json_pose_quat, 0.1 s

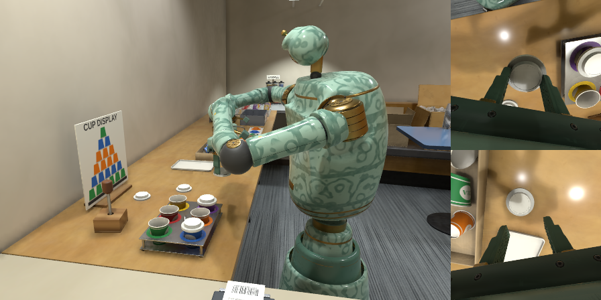R 361 -388 105, 1 0 -100, -24 97 0, 55. L 410 -2 135, 0 -1 -100, 61 79 -1, 47. Base. Camera 459 1087 518, -5 -96 -28, -100 6 -1
{"right": {"position": [0.361, -0.388, 0.105], "rotation": [0.005, -0.122, 0.993, 0.000], "gripper": 0.055}, "left": {"position": [0.410, -0.002, 0.135], "rotation": [0.003, 0.322, 0.947, -0.004], "gripper": 0.047}, "base": [0.000, 0.000, 0.000]}

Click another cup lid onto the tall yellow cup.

{"right": {"position": [0.352, -0.399, 0.089], "rotation": [0.003, -0.121, 0.993, 0.000]}, "left": {"position": [0.430, 0.052, 0.134], "rotation": [0.002, 0.321, 0.947, -0.001], "gripper": 0.043}}
